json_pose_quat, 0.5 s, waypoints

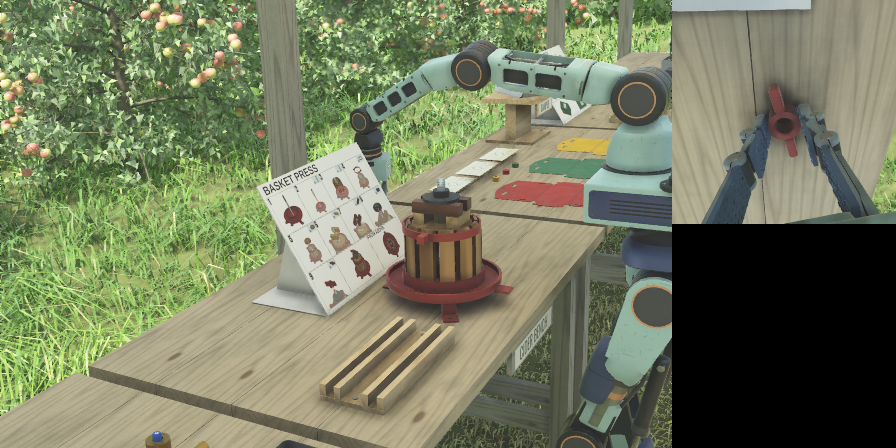R 712 -99 831, 3 -10 -99, 97 25 0, 33. Base. Camera -308 1741 1509, 50 -81 -31, -86 -51 -6
{"arm": {"position": [0.712, -0.099, 0.831], "rotation": [0.043, 0.611, 0.790, -0.030], "gripper": 0.033}, "base": [0.000, 0.000, 0.000]}

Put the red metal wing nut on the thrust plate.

{"arm": {"position": [0.667, -0.109, 0.920], "rotation": [0.043, 0.613, 0.789, -0.031], "gripper": 0.000}}
